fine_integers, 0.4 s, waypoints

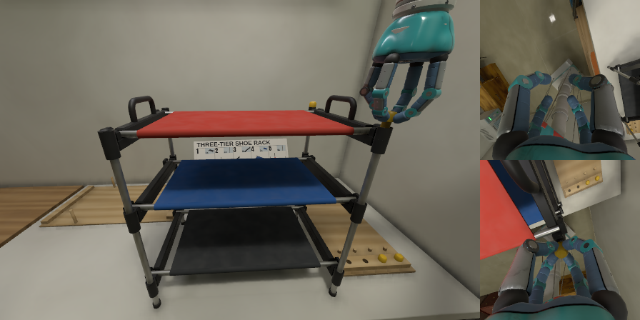R 319 -380 452, 0 0 -100, -100 -2 0, 12, tips 0 -12 121, 14 0 121, 0 14 121, -12 0 120. L 331 269 504, 0 19 -98, 100 0 0, 40, tips 0 27 123, 27 0 123, 0 -27 123, -26 0 123. Base. Head -26 23. Camera 159 -40 497, 83 -40 -39, -43 -90 0
31941,-38024,45167,-22474,21942,13,1229,0,-1159,12051,1435,0,12143,0,1410,12142,-1158,0,12046,33070,26931,50368,-21188,-21215,-2054,4028,0,2680,12317,2670,0,12304,0,-2688,12330,-2614,0,12315,0,0,0,-4492,4010

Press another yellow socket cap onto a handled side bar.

31999,-38071,44980,-22466,21951,18,0,100,1944,9346,-2954,100,6163,200,-2889,6353,2741,200,8146,33148,26915,50352,-21212,-21182,-2039,4112,0,2697,12322,2641,0,12336,0,-2672,12330,-2645,0,12324,1,-2,4,-4490,4010
